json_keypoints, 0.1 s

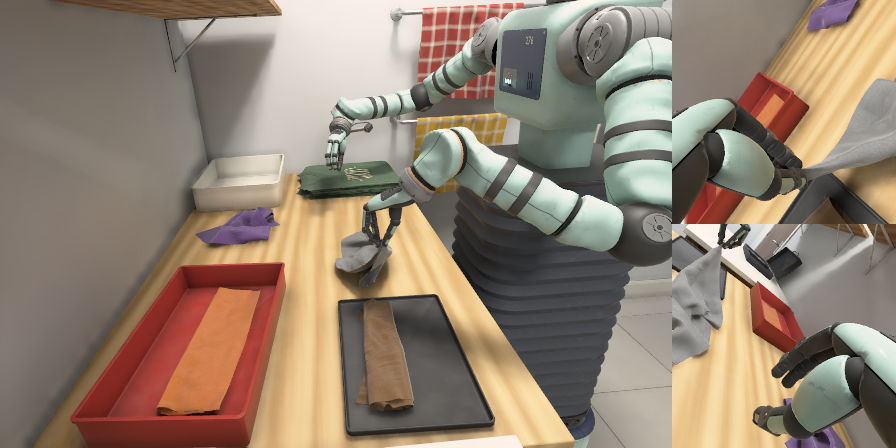R 484 -198 930, 9 37 -93, 41 83 37, 28, tips 12 19 104, 18 60 105, 4 60 105. L 428 248 920, 8 0 -100, -96 26 -8, 0, tips 11 -30 105, 15 -43 105, 4 -41 105. Base. Camera 527 884 1258, -3 -90 -43, -100 5 -5
{"right": {"points": [474.1, -242.4, 1041.1, 474.4, -218.5, 921.0, 494.3, -178.0, 938.9], "thumb": [12.4, 18.8, 104.4], "index": [17.7, 59.8, 105.3], "middle": [3.8, 60.0, 105.2]}, "left": {"points": [418.2, 248.1, 1039.4, 418.7, 250.5, 919.0, 437.9, 245.2, 920.6], "thumb": [11.2, -30.1, 105.0], "index": [14.7, -42.8, 105.5], "middle": [3.6, -41.2, 105.1]}, "base": [0.0, 0.0, 0.000]}

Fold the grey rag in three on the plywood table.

{"right": {"points": [474.1, -242.6, 1041.0, 474.4, -218.6, 921.0, 494.3, -178.2, 938.9], "thumb": [12.5, 18.6, 104.4]}, "left": {"points": [417.4, 239.8, 1049.8, 419.3, 241.8, 929.5, 438.5, 236.5, 931.3], "thumb": [14.5, -50.3, 97.2], "index": [16.5, -29.0, 99.7], "middle": [3.4, -36.2, 102.4]}, "base": [-0.1, 0.0, 0.000]}
